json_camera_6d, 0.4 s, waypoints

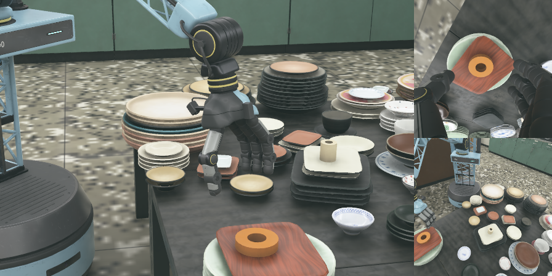R 61 72 1421, 15 95 25, 67 -29 68, 111, tips 0 -68 176, 30 65 178, 0 66 178, -30 65 178. Camera 779, 0 -94 -34
{"arm": {"position": [0.061, 0.072, 1.421], "rotation": [-0.723, -0.066, 0.687, 0.673, -0.290, 0.680], "gripper": 0.111, "thumb": [0.000, -0.068, 0.176], "index": [0.030, 0.065, 0.178], "middle": [0.000, 0.066, 0.178], "ring": [-0.030, 0.065, 0.178]}}

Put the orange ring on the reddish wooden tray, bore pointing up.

{"arm": {"position": [0.054, 0.060, 1.424], "rotation": [-0.724, -0.074, 0.686, 0.673, -0.291, 0.680], "gripper": 0.110, "thumb": [0.000, -0.068, 0.176], "index": [0.030, 0.066, 0.178], "middle": [0.000, 0.066, 0.178], "ring": [-0.030, 0.066, 0.178]}}
